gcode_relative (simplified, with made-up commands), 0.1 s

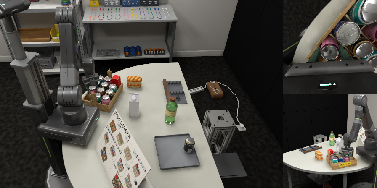R 36 329 93, 0 0 -100, 76 65 0, 57. Base. Camera 649 -879 1184, -15 74 -65, 98 22 2

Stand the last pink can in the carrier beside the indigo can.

G91 G1 X0.0 Y-0.2 Z-0.6 A0.0 B0.0 C0.0 S67.4
